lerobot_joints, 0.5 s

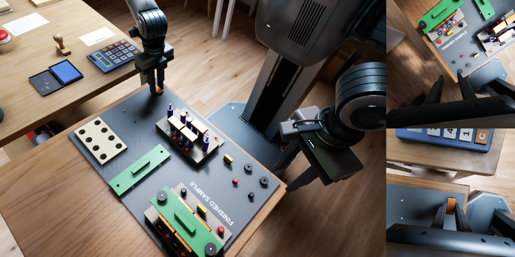R joints 99 50 -118 128 -99 70 -14, 465 -249 25, 0 0 -100, -100 -3 0, 25. L joints 116 54 -110 121 -76 84 39, 505 281 198, 0 0 -100, -42 -91 0, 42. Torso joints 581. Camera 825 264 662, -44 -37 -82, -73 68 8
{"right_j1.pos": 98.5, "right_j2.pos": 50.0, "right_j3.pos": -117.8, "right_j4.pos": 128.0, "right_j5.pos": -99.1, "right_j6.pos": 70.2, "right_j7.pos": -13.6, "right_grip.pos": 19, "left_j1.pos": 115.8, "left_j2.pos": 54.0, "left_j3.pos": -109.7, "left_j4.pos": 121.1, "left_j5.pos": -76.5, "left_j6.pos": 83.7, "left_j7.pos": 38.6, "left_grip.pos": 33, "t1.pos": 581.1}

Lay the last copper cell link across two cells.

{"right_j1.pos": 102.3, "right_j2.pos": 46.0, "right_j3.pos": -115.1, "right_j4.pos": 128.2, "right_j5.pos": -93.2, "right_j6.pos": 72.3, "right_j7.pos": -10.9, "right_grip.pos": 0, "left_j1.pos": 115.8, "left_j2.pos": 54.0, "left_j3.pos": -109.7, "left_j4.pos": 121.0, "left_j5.pos": -76.5, "left_j6.pos": 83.7, "left_j7.pos": 38.6, "left_grip.pos": 33, "t1.pos": 580.9}
